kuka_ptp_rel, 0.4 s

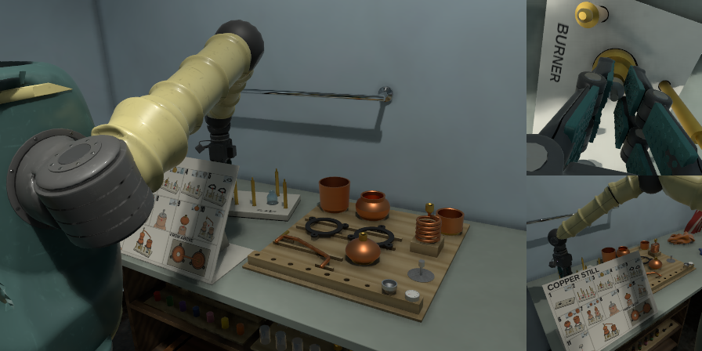R joints 110 -11 42 67 -43 -57 -55, 812 231 844, -1 0 -100, 95 33 -1, 13. Torso joints 621. Camera -267 -781 1397, 74 58 -34, 60 -80 -6

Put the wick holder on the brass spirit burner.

PTP_REL {A1 -0.43, A2 -0.14, A3 -0.25, A4 -0.20, A5 -0.09, A6 0.31, A7 -0.02}
GRIP(0.0)
